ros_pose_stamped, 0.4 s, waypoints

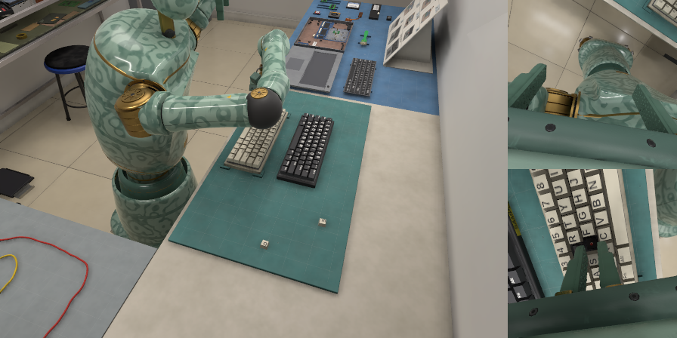R 451 -41 52, -7 -25 -97, -96 26 0, 15. L 301 176 292, 0 0 -100, 0 -100 0, 110. Base. Camera 479 -936 697, -5 71 -70, 100 7 0
right_pose: {position: {x: 0.4513, y: -0.0406, z: 0.0515}, orientation: {x: 0.601, y: -0.788, z: 0.077, w: 0.104}}
right_gripper: {position: 0.0147}
left_pose: {position: {x: 0.3009, y: 0.1761, z: 0.2922}, orientation: {x: 1.000, y: 0.001, z: -0.001, w: 0.001}}
left_gripper: {position: 0.1100}
base: {forward: 0.0000, left: 0.0000, turn_left: 0.000}

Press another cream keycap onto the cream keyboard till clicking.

right_pose: {position: {x: 0.4515, y: -0.0400, z: 0.0551}, orientation: {x: 0.601, y: -0.789, z: 0.077, w: 0.104}}
right_gripper: {position: 0.0337}
left_pose: {position: {x: 0.3007, y: 0.1761, z: 0.2922}, orientation: {x: 1.000, y: 0.001, z: -0.001, w: 0.001}}
